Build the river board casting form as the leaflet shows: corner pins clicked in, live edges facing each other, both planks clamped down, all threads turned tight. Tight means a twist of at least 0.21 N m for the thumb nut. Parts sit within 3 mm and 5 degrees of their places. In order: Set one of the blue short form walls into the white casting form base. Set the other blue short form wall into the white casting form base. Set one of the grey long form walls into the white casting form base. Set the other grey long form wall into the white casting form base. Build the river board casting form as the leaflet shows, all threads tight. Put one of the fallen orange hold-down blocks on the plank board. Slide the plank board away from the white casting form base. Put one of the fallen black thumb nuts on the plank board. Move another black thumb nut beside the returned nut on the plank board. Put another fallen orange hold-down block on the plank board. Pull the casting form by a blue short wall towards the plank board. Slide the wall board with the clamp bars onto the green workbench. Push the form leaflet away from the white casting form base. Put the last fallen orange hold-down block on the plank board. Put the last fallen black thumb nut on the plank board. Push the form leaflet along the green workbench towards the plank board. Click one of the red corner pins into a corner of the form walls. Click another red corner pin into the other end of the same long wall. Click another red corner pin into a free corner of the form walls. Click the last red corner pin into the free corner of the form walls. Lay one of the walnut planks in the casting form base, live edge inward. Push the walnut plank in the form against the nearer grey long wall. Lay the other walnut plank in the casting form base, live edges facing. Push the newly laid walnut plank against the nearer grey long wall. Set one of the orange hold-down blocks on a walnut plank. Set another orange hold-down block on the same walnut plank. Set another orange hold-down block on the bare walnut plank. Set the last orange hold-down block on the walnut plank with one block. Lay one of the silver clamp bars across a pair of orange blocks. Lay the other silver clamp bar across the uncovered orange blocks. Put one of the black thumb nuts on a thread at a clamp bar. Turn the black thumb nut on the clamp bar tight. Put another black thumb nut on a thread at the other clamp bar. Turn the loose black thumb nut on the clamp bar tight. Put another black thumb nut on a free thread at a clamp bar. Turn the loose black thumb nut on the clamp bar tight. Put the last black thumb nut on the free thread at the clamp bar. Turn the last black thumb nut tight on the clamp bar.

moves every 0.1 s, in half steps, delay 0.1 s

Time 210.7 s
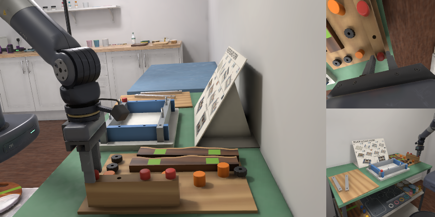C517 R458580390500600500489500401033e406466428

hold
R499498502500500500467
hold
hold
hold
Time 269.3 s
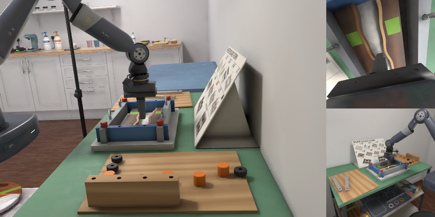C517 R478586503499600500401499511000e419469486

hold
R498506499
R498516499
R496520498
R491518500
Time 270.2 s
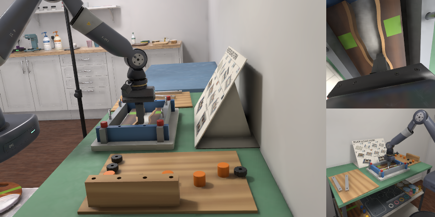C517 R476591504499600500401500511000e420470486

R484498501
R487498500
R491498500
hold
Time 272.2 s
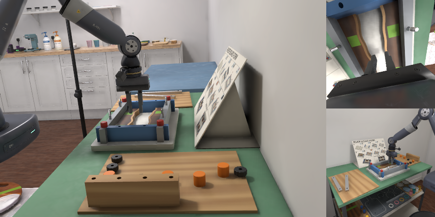C517 R473579500500600500400500503030e412462483

R491494423500464500500
R491496423500464500500
R491498423500464500500
R490498425500464500500
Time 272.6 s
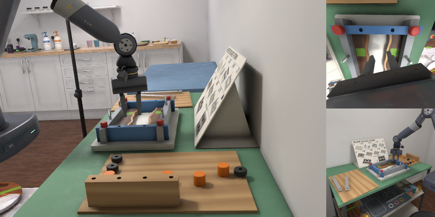C517 R471577484500600500403500477037e410459474

R490498425500464500500
R490498425498464499500
R489498422498464499500
R490498425500464500500
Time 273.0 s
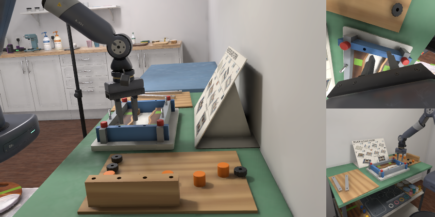C517 R469577467500600501412500452037e409458467

R491498423499464502500
R490498425497464501500
R490498425498464499500
R490498425500464500500
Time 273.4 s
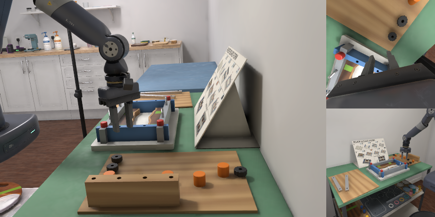C517 R467577451499600500429500430037e408457459

R491498426500466500500
R490498425500464500500
R489498426500464500500
R491498426498464499500
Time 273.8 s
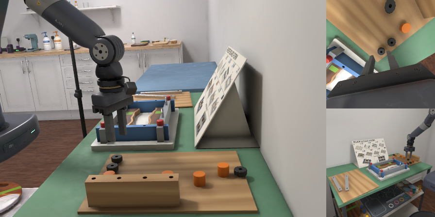C517 R465577434499600501450500413037e407458451

R491498423498464499500
R489502426500466500500
R491512435500468500500
R492520446499472502500
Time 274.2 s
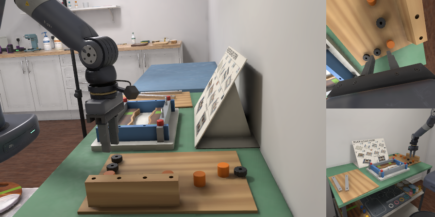C517 R463577418500600501475501403037e407460443

R495522466497484501500
R497522485498494499500
R499514497
R500506500
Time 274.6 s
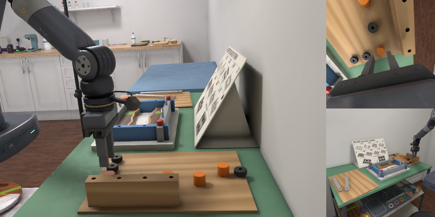C517 R462582410499600500489500401037e409463438

hold
hold
hold
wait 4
R499510502
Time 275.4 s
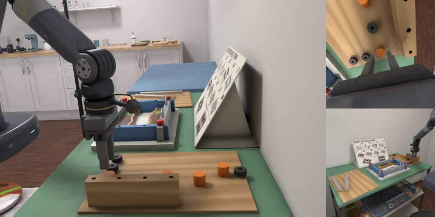C517 R462583410499600500489500401037e409464438

R498524504
R497536501
R498540499500498500500
R497532501
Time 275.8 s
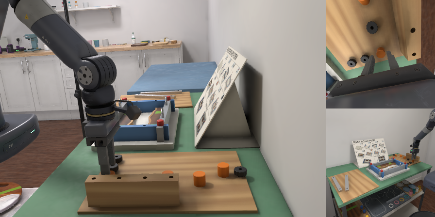C517 R462587410499600500489500401037e412466437

R499522502
R497514501
R498506499
hold
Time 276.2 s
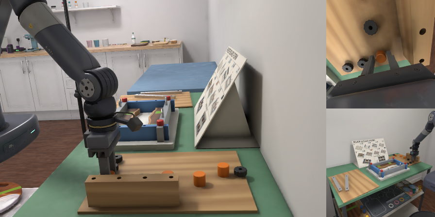C517 R462593410499600500489500401037e414469435

hold
R500498500500500500463
hold
hold
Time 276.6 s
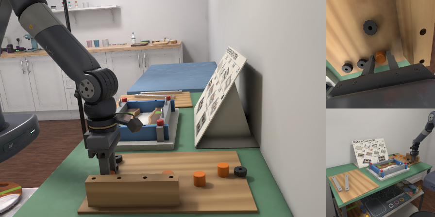C517 R462593410499600500489500401031e414469435

hold
R497496501
R497486501
R499472506
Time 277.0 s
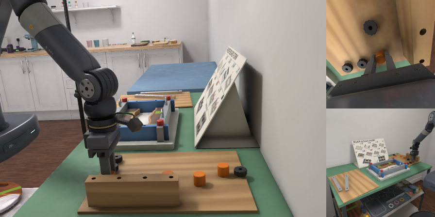C517 R462593410499600500489500401026e414469435

R499456529
R497448557
R500454583
R500468599
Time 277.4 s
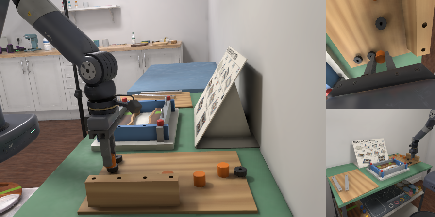C517 R462583419499600500489500401026e410463441

R499478606
R498482607
R500484608
R500484608
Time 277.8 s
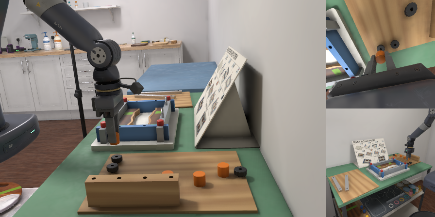C517 R462579442499600499489499401026e407458453

R499486606
R500486608
R498486607
R498484607
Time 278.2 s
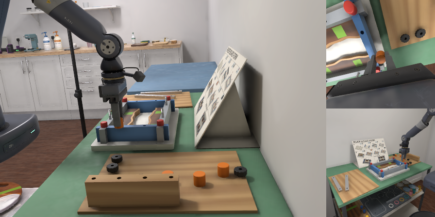C517 R463576466499600499489499401026e405455465

R499484606
R500484608
R500486608
R500486608
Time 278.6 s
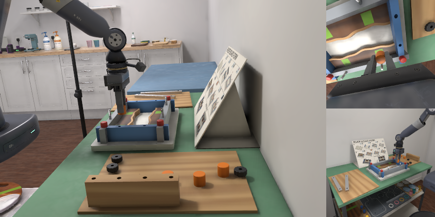C517 R463573490499600499489499401026e404454476

R499486606
R500488604
R499498601
R499508592
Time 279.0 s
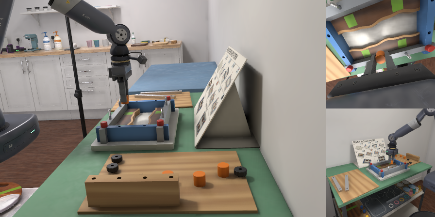C517 R463570513499600499489499401026e403456486

R500526565
R500540543
R501540521
R498528504
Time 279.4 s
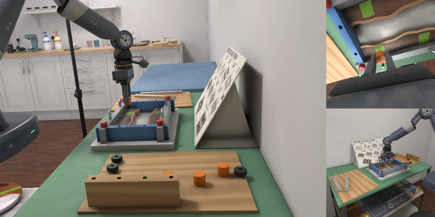C517 R463577527499600499489499401026e407462495

R497516496
R499506497
hold
hold
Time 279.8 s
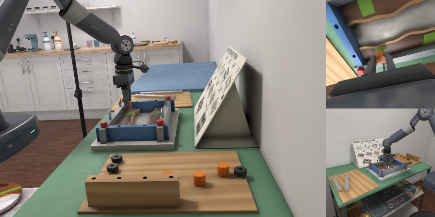C517 R463580527499600500489500401026e409464496

hold
hold
hold
R497498496
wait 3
R499504497
R499512497
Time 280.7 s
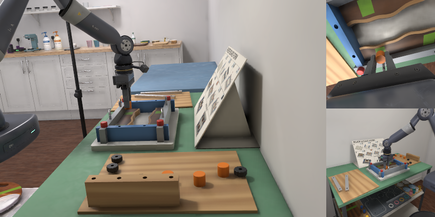C517 R463580527499600500489500401026e409464496

R499518497
R499518497
R499512497
R498506499
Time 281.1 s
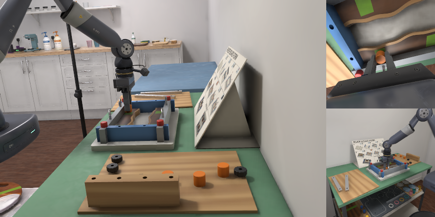C517 R463584526499600500489499401026e410466497

R498504499
hold
hold
R498502499500500500511
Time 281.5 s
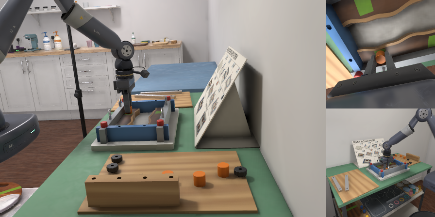C517 R463585526499600500489500401026e411466497

hold
hold
hold
R499490497
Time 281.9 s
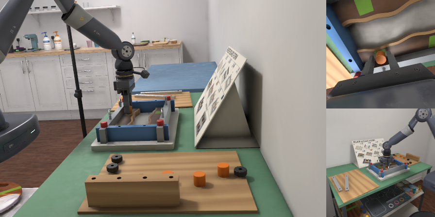C517 R463586527499600500489500401037e411466498

R499478497
R500462496
R500450491
R506452471
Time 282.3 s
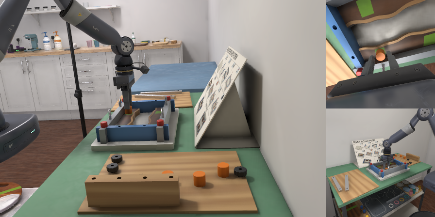C517 R463580526499600500489500401037e409464496

R513464444
R522478419
R526490403
R528498395
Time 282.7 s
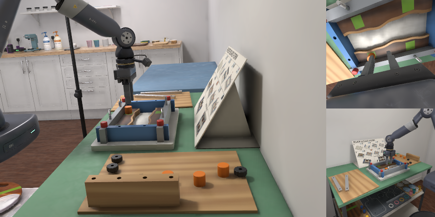C517 R467573513499600500489500401037e407460489

R528502395
R528502395
R527502397
R528502395
